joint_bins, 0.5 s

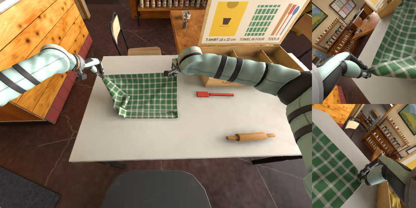R joints 82 48 -69 99 62 -82 96, 617 -91 867, 13 1 -99, 99 9 13, 0, tips 11 33 104, 18 36 103, 4 41 106. L joints 57 69 -44 97 84 -55 28, 612 270 867, 11 -5 -99, -89 44 -12, 0, tips 13 -33 106, 18 -42 105, 3 -39 106. Torso joints 179. Base. Head 0 46. Camera 180 1 1281, 53 0 -85, 0 -100 0

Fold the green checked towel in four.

136 160 145 171 126 118 135 0 128 128 128 128 127 128 128 128 128 130 152 149 162 129 137 144 1 128 128 128 128 128 128 128 128 128 128 128 128 128 128 128
